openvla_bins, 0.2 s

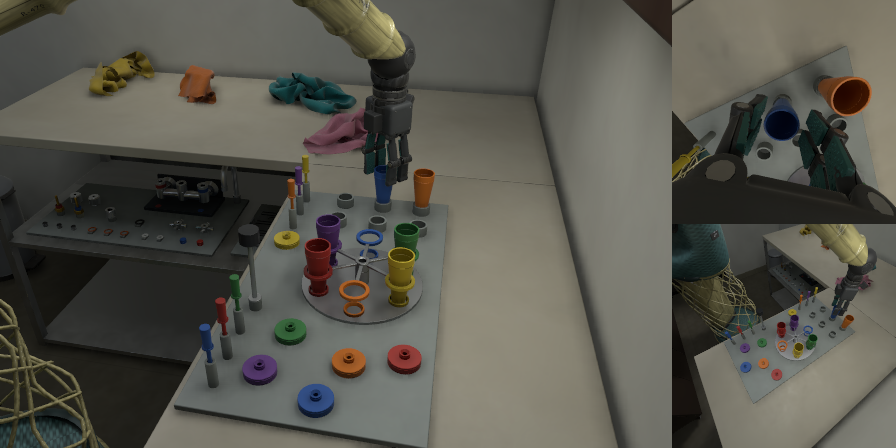R 100 -111 1172, 0 85 53, 60 42 -68, 54. Camera 627, 0 -85 -53

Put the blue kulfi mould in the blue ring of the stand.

127 130 130 128 127 129 31
